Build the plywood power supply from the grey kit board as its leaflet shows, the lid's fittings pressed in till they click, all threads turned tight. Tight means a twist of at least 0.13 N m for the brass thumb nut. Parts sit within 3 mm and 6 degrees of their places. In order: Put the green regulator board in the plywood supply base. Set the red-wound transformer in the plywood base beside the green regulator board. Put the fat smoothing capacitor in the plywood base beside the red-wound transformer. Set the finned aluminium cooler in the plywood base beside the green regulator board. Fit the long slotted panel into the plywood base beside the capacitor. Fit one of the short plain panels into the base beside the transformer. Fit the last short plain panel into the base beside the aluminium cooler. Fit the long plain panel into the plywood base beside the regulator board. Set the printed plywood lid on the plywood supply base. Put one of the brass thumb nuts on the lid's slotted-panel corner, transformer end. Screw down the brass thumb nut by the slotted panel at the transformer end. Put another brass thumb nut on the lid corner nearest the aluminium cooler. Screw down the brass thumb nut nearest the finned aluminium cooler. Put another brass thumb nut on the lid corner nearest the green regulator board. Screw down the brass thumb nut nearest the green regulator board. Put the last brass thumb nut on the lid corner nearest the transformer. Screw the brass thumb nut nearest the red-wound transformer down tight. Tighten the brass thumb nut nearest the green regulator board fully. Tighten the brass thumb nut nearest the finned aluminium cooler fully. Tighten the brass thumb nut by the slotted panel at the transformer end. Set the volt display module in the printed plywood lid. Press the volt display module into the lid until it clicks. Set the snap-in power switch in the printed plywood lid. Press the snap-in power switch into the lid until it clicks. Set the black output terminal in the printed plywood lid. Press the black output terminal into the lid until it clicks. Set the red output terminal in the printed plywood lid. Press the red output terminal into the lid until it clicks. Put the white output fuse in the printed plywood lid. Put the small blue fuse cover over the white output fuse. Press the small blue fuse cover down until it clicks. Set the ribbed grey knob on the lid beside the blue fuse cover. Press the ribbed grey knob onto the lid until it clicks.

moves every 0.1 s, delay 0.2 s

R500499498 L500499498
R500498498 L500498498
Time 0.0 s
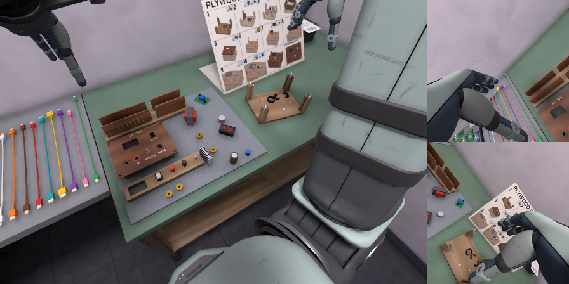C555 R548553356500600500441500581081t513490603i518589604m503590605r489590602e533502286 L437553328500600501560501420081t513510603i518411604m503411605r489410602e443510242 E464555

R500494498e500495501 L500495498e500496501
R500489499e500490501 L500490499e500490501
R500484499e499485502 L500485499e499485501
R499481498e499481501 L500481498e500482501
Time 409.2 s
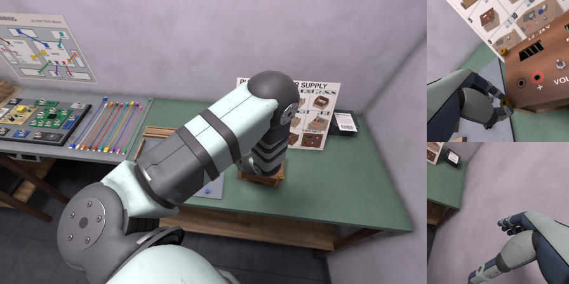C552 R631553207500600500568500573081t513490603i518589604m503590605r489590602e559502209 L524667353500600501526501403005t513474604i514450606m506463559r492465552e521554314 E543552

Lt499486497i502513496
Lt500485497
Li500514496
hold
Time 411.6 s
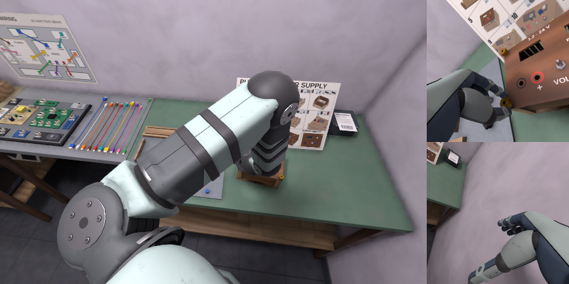C552 R631553207500600500568500573081t513490603i518589604m503590605r489590602e559502209 L524667353500600501526501403004t508473605i519451606m506463559r492465552e521554314 E543552

Lt496501500i503499500
Lt496502500i504498500
Lt499503500i501497500
L498500500t504506500i495494500
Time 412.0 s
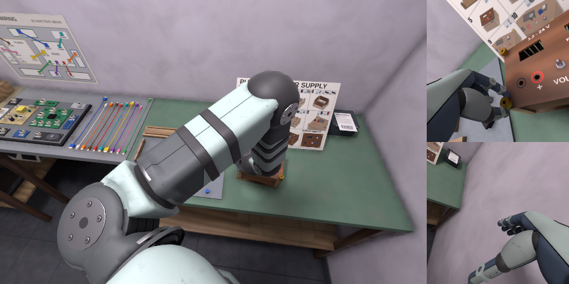C552 R631553207500600500568500573081t513490603i518589604m503590605r489590602e559502209 L524667353500600501526501403002t504472605i524453606m506463559r492465552e521554314 E543552

Lt510506500i490494500
Lt512505500i488496500
Lt509500499i492501499
Lt505493498i497507498
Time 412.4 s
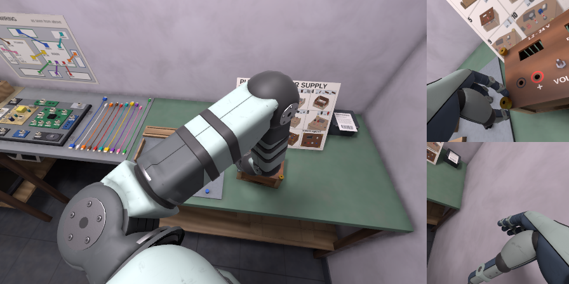C552 R631553207500600500568500573081t513490603i518589604m503590605r489590602e559502209 L524667353500600501526501403009t506476605i521447606m506463559r492465552e521554314 E543552

Lt502487497i501513497
Lt501486497i502514497
Lt498488498
hold
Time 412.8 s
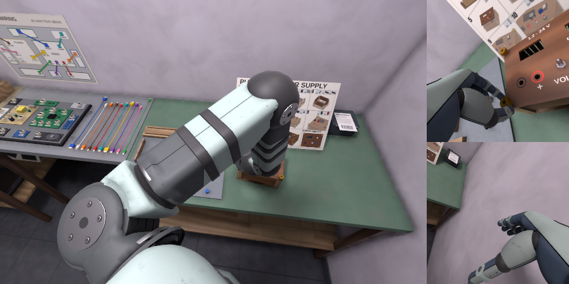C552 R631553207500600500568500573081t513490603i518589604m503590605r489590602e559502209 L524667353499600501526501403007t515475604i513449605m506463559r492465552e521554314 E543552

Lt497488497i503513496
Lt498487496i504513495
Lt498486496
hold
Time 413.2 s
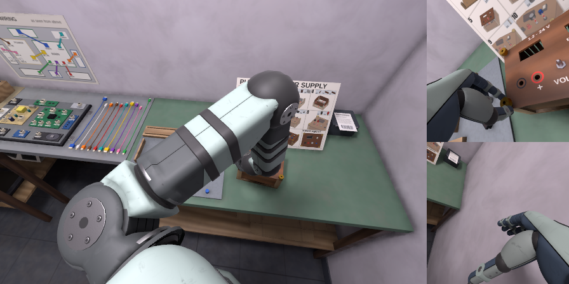C552 R631553207500600500568500573081t513490603i518589604m503590605r489590602e559502209 L524667353500600501526501403005t512474605i514450606m506463559r492465552e521554314 E543552

Lt500485497i501514496
hold
hold
Lt496499500i503501500
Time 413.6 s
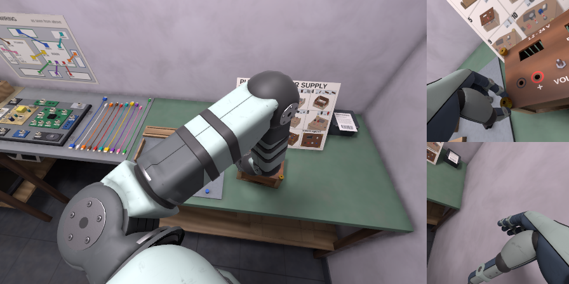C552 R631553207500600500568500573081t513490603i518589604m503590605r489590602e559502209 L524667353499600501526501403003t508473605i521452606m506463559r492465552e521554314 E543552

Lt495502500i504499499
Lt496503500i502497499
Lt502505500i498495500
Lt508506500i492493500
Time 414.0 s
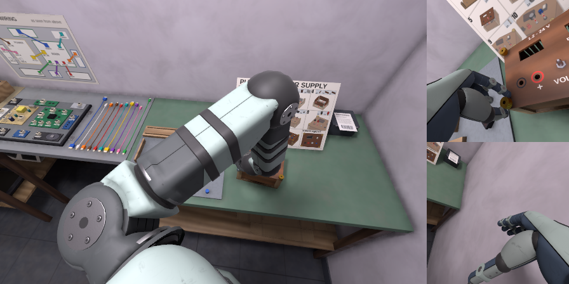C552 R631553207500600500568500573081t513490603i518589604m503590605r489590602e559502209 L524667353500600501526501403002t503472605i525453606m506463559r492465552e521554314 E543552

Lt512505500i489495500
Lt510502500i490498500
Lt506496499i495504499
Lt502489498i499511498
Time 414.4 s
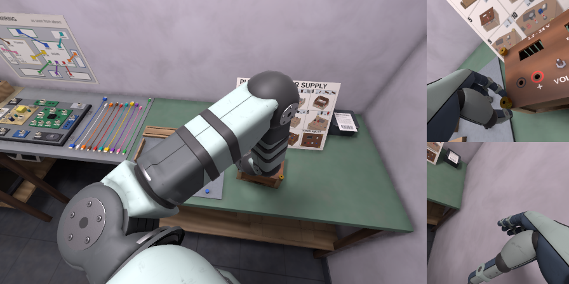C552 R631553207500600500568500573081t513490603i518589604m503590605r489590602e559502209 L524667353500600501526501403011t511478605i517446606m506463559r492465552e521554314 E543552

Lt501486497i502515497
Lt498488497i502513497
hold
Lt498488497i502513496
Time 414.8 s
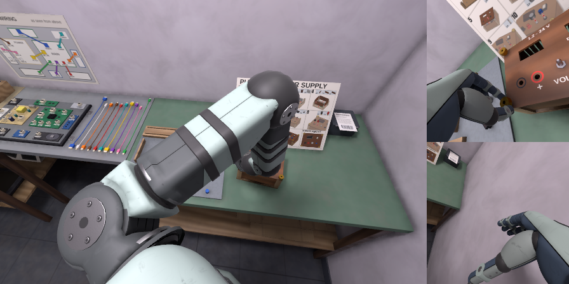C552 R631553207500600500568500573081t513490603i518589604m503590605r489590602e559502209 L524667353500600501526501403006t514475604i514450606m506463559r492465552e521554314 E543552

Lt498487496i503513495
hold
Lt498486496i503513495
Lt499485497
Li500514496
